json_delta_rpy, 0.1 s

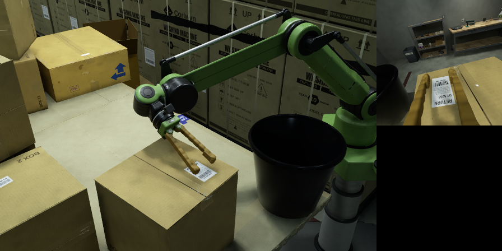R 708 579 1244, -66 62 -43, 68 73 0, 51. Camera 713 1433 1912, 3 -84 -54, -100 -3 -2

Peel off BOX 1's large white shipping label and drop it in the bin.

{"arm": {"position": {"x": -0.6, "y": -1.0, "z": 1.9}, "grip": 0.68}}
